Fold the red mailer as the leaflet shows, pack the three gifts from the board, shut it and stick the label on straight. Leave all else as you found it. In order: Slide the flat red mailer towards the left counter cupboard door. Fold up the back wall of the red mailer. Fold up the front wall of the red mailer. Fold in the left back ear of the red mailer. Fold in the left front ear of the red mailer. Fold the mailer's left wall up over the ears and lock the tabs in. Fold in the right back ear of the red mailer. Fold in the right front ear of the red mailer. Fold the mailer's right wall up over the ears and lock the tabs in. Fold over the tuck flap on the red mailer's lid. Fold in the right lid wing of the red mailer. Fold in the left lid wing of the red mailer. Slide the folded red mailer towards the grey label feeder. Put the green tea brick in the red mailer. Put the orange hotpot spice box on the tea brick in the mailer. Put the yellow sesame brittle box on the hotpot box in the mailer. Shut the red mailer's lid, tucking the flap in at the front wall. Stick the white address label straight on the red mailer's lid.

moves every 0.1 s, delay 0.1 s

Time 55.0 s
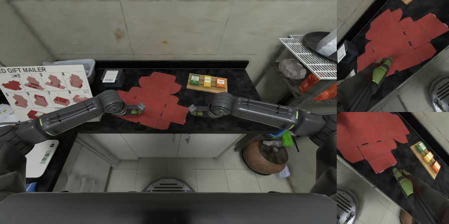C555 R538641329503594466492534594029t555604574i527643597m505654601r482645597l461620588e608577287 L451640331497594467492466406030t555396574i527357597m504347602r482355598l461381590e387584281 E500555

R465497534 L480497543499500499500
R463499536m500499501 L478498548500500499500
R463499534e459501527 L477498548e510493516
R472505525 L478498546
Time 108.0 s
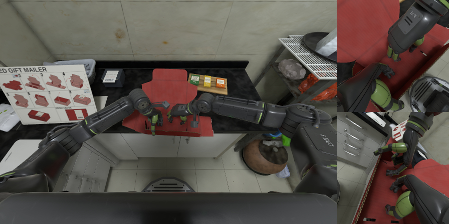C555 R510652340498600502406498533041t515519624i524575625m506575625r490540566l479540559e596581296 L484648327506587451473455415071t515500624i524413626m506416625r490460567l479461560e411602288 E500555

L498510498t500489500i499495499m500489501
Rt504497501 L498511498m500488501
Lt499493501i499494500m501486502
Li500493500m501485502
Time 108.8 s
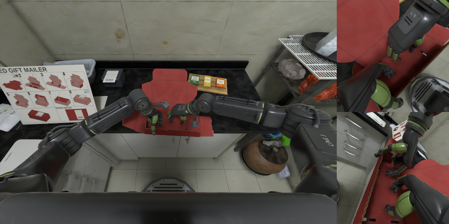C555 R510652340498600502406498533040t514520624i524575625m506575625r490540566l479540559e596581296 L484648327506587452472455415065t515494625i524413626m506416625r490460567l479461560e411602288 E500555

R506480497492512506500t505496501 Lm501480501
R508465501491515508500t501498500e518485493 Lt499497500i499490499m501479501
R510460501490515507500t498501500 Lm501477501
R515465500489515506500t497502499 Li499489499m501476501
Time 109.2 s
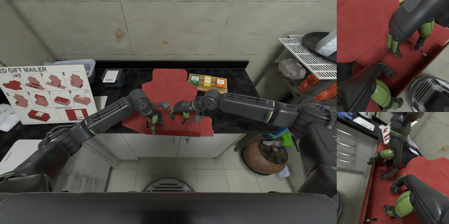C555 R513640338488599490414495552043t518516625i524575625m506575625r490540566l479540559e603576293 L484648327506587452472455415065t515494624i524413625m506416624r490460567l479461560e410602288 E500555

R522473499490515506500 Lt499498501m501475501
R531480498490515507500 Lt499498500m501474500
R536485497490515507500 Lt499498500i499489499
R539487497490515506500 Lt499498500m501473500
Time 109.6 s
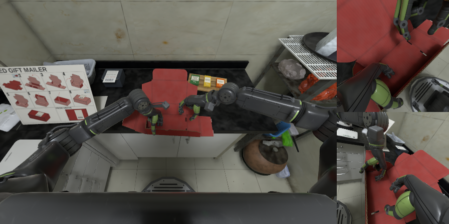C555 R525630337475595480429496570042t516518624i524575625m506575625r490540566l479540559e613572284 L484648327506588452472455415066t515494625i523411625m506415625r490460567l479461560e410602288 E500555

R539488497490515506500 Lt499499500i500489499m501472499
R526492498493510504500 Lt499500500
Lm502471499
R500500501499500500500 Li500489498
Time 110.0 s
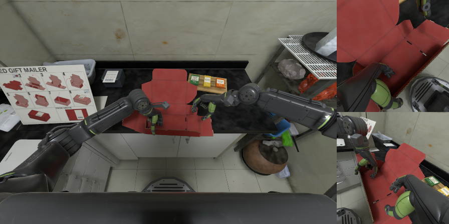C555 R535626335466591476440499580042t516518624i524575625m506575625r490540566l479540559e620569276 L484648327506588453473456415069t514494625i523409626m507412625r490460567l479461560e410602288 E500555

Lm501473498
Lt500501500i500493499
Rt499499501i500503500 Lm500473499
Rt499486501i500518499m500510500r500499505l500499501 Li500494499m499474499
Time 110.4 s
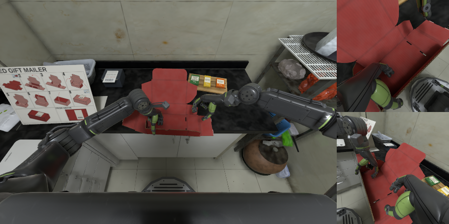C555 R535626335466591475440500580042t515518624i524576625m506575625r490540566l479540559e620569276 L484648327507588453472456414071t514496624i523408625m507411624r490460567l479461560e410602288 E500555

Rt499468497i499535493m499525498r499509529l501500517 Li501495499
Rt500456488i498543486m498541491r495546547l497519540
Rt500464484i498535483m498543483r496576535l492561538 Lt500499500i501496500m498474499
Rt499477486i498520488r499573509l490580508 Li501497500
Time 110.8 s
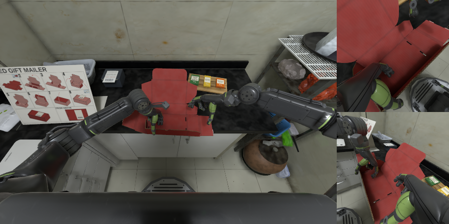C555 R535626335466591475440500580096t515474616i522621613m505617617r487583615l475561602e620569276 L484648327507588453472456414072t515496624i523408625m507412624r490460567l479461560e410602288 E500555

Rt500490491m499514491l493559487
Rr502517493l499526484 Lt501499500i501498500
Rr500510494l501508492 Lm497474499
R504501501498503502500l501505494 Li501499500
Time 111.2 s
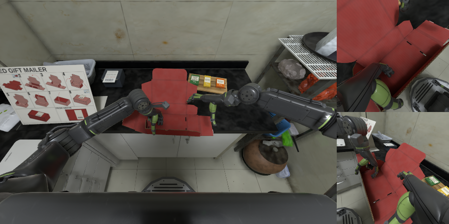C555 R535626335466591475440500580096t515464607i521629607m504631608r488627607l470622587e620569276 L484648327507588453472456414071t515496624i523408625m507412624r490460567l479461560e410602288 E500555

R513503501495509506500
R519505501494513508500 Li502500500
R521505500493514509500 Lm496474499
R520505500493514509500 Lt500499500i501500500
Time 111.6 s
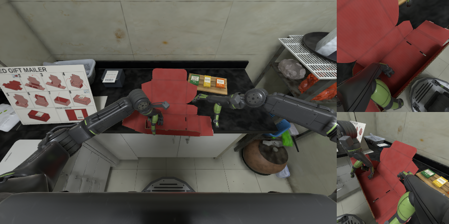C555 R542628335453584475454501589096t515464607i521629607m504631608r487631604l469625584e623569269 L484648327507588453472456414071t515496624i524408625m506412624r490460567l479461560e410602288 E500555

R519505500493513509500 Li500501501
R517506501493513509500
R514506503493514509500 Li500501501m497474500
R510508504493514509500
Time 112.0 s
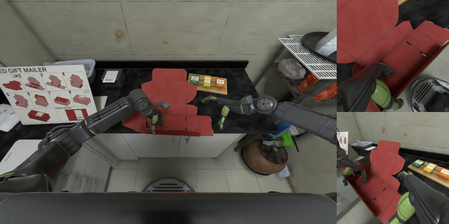C555 R549630335437574478473505596096t515464607i521629607m504631608r487631604l469625584e626569262 L484648327507588453472456414071t515496624i524409626m506412624r490460567l479461560e410602288 E500555

R507509506493513508500 Li500502500m498474499
R503510509493513508500
R498510511493514509500
R496512512493514509500e496508505 Li499501500
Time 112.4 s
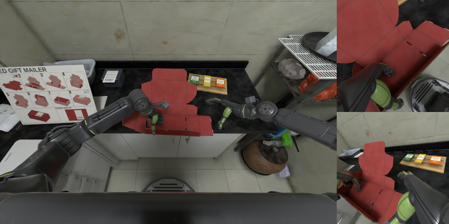C555 R551634338424563485492513599096t515464607i521629607m504631608r487631604l469625584e625572261 L484648327507588453472456415070t515496624i524411626m506412624r490460567l479461560e410602288 E500555

R494512512494514509500e495507508 Li499500500m498474500
R493512513494514509500e494509508
R492512513493513508500e494510507
R494510510494510506500e495509505
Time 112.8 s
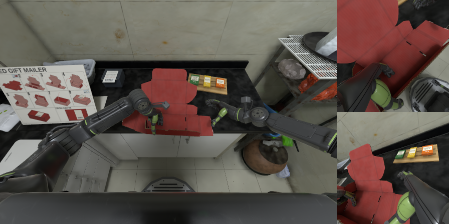C555 R548639344414551496509523597096t515464607i521629607m504631608r487631604l469625584e623576264 L484648327506588453472456415070t515496624i523411626m506412624r490460567l479461560e410602288 E500555

R496505505497505503500e497504504
hold
Lm499474500
Lt499498501
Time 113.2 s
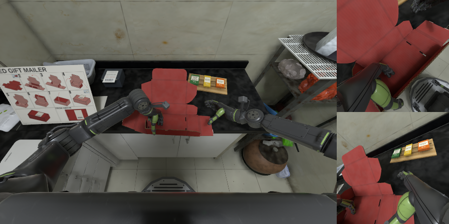C555 R547640345413548499513526596096t515464607i521629607m504631608r487631604l469625584e622577265 L484648327506588453472456415071t515497625i523411626m506412624r490460567l479461560e410602288 E500555

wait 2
R499500502 Lt500498500i500499500m499487502r500500499
Lt500491500i500503500m500501501r500500498l500500499
Lt501482499i500507500m500508500r500500497l500500497
Lt501477499i499509500m499510500r500500497l501500497
Lt500487500i499504500m499505500r500500497
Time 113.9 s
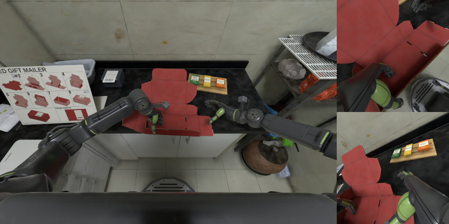C555 R547640345413548499513526596096t515464607i521629607m504631608r487631604l469625584e622577265 L484648327506588452472456415060t516492624i524416626m507418624r490460564l478461558e410602287 E500555

Lt499496501i500497501m500497501r500500497l501499498
Re500505496 Lt499501500i500493500m500494501r500500497l501500498
Re499510493 Lt499502500i500492500m500493501r500500497l500500498
Re498513492 Lt499502500r500499498l500500498
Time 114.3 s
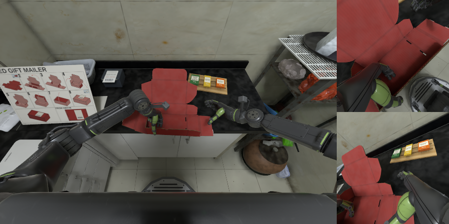C555 R547640345413549499513526596096t515464607i521629607m504631608r487631604l469625584e622578264 L484649327506587452472455415056t517492625i524420626m506422624r490460561l479460555e410602288 E500555

R499499500501500500500e498513490 L497508497t499502500i500491500m500492501l500499499
R498499500e496515492 Lt499502500r499499501l500499501
Re496516490 Li500490500r499500502l500500502
Re495517490 Lt499501500m500491501r500500503l500501502
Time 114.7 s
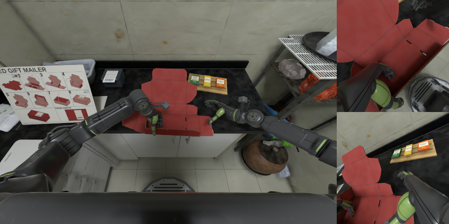C555 R547640345412548499513525596096t515464607i521629607m504631608r487631604l469625584e620585260 L484649327506587451472455415060t516495625i524420625m506422624r490459560l479460554e410602288 E500555

Re494518488 Lt499501500l500501502
Re492520489 Lm500491502r500500502
R499499500e490522489 Ll501500501
Re488523489 Lt499500500r500500501l501500501
